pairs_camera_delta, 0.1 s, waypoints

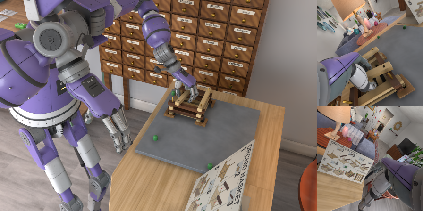R -114 55 715, -2 78 63, 81 39 -45, 96, tips 15 -12 123, 21 106 124, 4 106 125, -13 107 122. L 116 -33 1410, 1 80 61, -93 -22 31, 30, tips 15 -24 124, 23 -69 125, 6 -69 125, -10 -40 66. Base. Camera 927, 3 -78 -63

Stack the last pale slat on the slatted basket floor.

R: position x=-1 y=-1 z=+0 rotation rx=-0.2 ry=+0.0 rz=+0.1 | L: position x=+1 y=+1 z=+0 rotation rx=+0.0 ry=+0.1 rz=+0.0 grip=+6 thumb thumb_x=+0 thumb_y=+5 thumb_z=+1 index index_x=+0 index_y=+0 index_z=+0 middle middle_x=+0 middle_y=+0 middle_z=+0 ring ring_x=+0 ring_y=+0 ring_z=+0
